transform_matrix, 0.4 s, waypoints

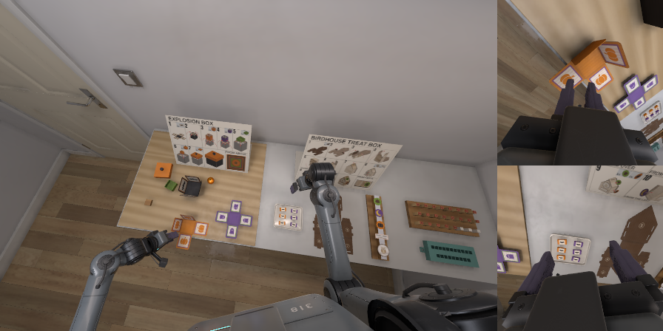R 359 -293 202, 0 0 -100, 0 -100 0, 94. L 279 330 106, 16 -29 -94, 37 -87 33, 22. Base. Camera 215 -11 989, 36 -7 -93, -20 -98 0
right matrix: 1.000 0.000 0.000 0.359 0.000 -1.000 0.001 -0.293 0.000 -0.001 -1.000 0.202; gripper: 0.094
left matrix: 0.913 0.373 0.165 0.279 0.407 -0.866 -0.291 0.330 0.034 0.333 -0.942 0.106; gripper: 0.022
base: 0.000 0.000 0.000

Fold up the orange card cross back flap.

right matrix: 1.000 0.000 0.000 0.359 0.000 -1.000 0.000 -0.293 0.000 0.000 -1.000 0.202
left matrix: 0.522 0.767 0.372 0.230 0.853 -0.477 -0.214 0.327 0.013 0.429 -0.903 0.097
